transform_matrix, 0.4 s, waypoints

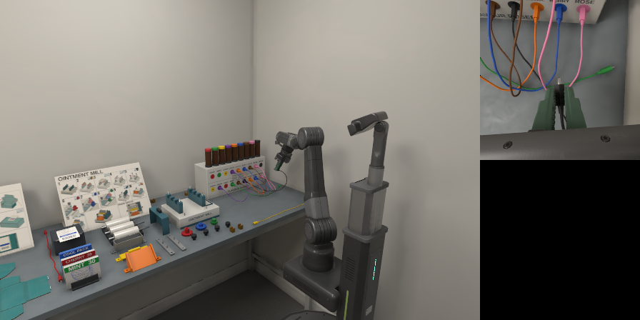R 597 -243 171, 45 9 -89, 18 -98 -1, 11. Base. Camera -702 1042 732, 77 -58 -27, -61 -80 -1
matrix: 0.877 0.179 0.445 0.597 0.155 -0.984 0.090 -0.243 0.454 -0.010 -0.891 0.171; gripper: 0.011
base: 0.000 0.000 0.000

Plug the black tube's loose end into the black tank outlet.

matrix: 0.888 0.033 0.460 0.708 0.027 -0.999 0.019 -0.271 0.460 -0.005 -0.888 0.161; gripper: 0.000
